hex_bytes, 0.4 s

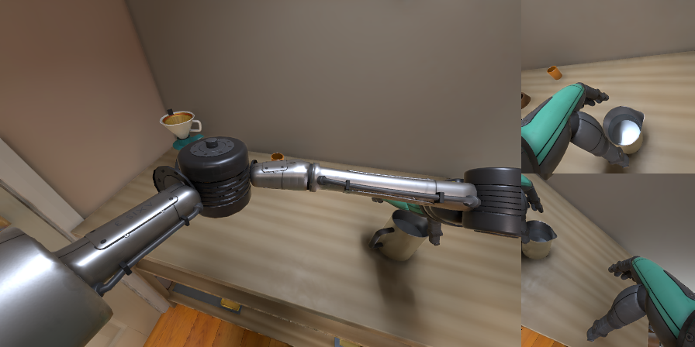R 498 247 92, 0 100 0, 26 0 96, 96, tips 15 -12 123, 21 106 124, 4 106 125, -13 107 122, -28 104 102. L 313 344 258, 34 94 6, 18 0 -98, 96, tips 15 12 123, 21 -101 126, 4 -106 126, -13 -107 121, -28 -104 103. Base. Head 15 33. Camera 479, -2 64 77, 100 4 0

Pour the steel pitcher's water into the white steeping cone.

8008008008008008000008008008008008008008008008008008008008008008007F880D9697F77FF81A0FA80079B8127FF83A81580682080080083380080781480D800800800800800
